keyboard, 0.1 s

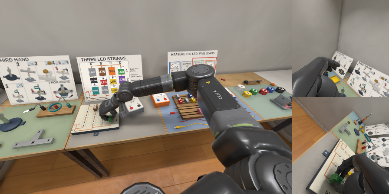R -189 501 356, -5 99 15, -98 -2 -18, 12, tips 14 32 124, 24 60 125, 6 60 125, -10 43 56, -22 42 51. L -509 119 129, -13 60 79, 93 35 -11, 96, tips 15 12 123, 21 -106 124, 4 -106 125, -13 -107 122, -28 -104 102. Base. Head -25 40. Camera 559, 2 69 73, 100 -3 0

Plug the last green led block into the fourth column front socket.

R> x12
